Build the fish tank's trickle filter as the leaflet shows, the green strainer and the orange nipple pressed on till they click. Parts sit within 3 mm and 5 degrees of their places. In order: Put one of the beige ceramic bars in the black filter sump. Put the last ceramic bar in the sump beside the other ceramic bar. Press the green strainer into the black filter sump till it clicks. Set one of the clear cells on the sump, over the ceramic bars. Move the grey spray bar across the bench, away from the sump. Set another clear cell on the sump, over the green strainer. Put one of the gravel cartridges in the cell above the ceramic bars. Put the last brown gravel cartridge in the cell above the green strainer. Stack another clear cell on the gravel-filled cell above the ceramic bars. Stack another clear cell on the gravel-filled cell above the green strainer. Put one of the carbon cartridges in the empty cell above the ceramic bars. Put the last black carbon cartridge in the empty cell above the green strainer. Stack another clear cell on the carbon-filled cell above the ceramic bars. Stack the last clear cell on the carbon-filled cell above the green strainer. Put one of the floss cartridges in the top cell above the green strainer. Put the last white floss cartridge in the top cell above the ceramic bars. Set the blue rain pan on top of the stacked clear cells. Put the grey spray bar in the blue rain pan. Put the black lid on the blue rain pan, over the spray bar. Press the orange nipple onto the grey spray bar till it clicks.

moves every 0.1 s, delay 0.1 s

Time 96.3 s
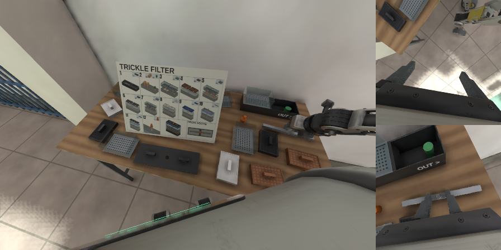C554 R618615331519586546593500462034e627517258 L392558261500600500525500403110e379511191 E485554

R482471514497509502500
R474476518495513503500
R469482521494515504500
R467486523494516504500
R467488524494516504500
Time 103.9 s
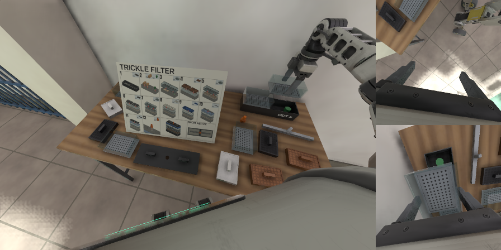C554 R615590372500600500472500404089e606537300 L392558261500600500525500403110e379511191 E485554

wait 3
R504501496
R509503491
R514505486
R515506484
R513507486
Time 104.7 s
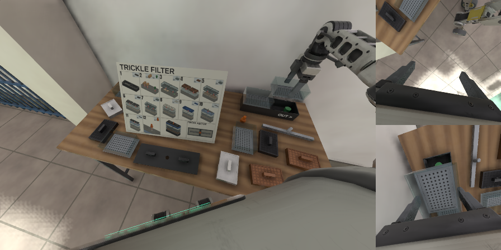C554 R619592368500600500472500404089e609537297 L392558261500600500525500403110e379511191 E485554

R510510490
R506518495
R502525498
R500526499
R500522500
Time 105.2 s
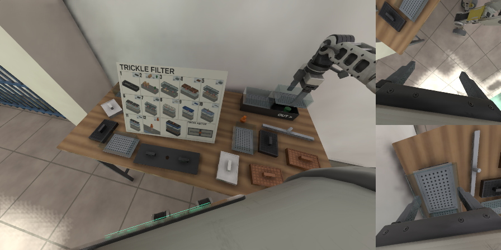C554 R623600364500600500472500404089e612539293 L392558261500600500525500403110e379511191 E485554

R500516500
R500511500
R500507500
R500505500
hold
